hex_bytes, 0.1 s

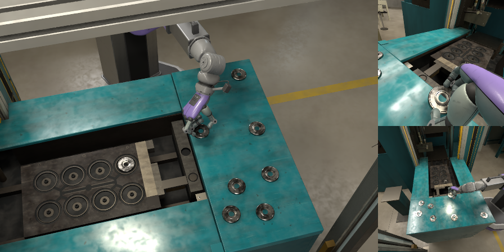R 53 1284 874, 27 89 -37, -84 3 -55, 25, tips 17 16 108, 16 78 105, 6 34 79, -8 30 72, -17 31 64. Base. Camera 1475, 1 82 57, 100 -1 0

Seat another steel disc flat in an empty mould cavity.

82E91A8107F27F982AE48800800800800800800800800800800800800800800800800800800
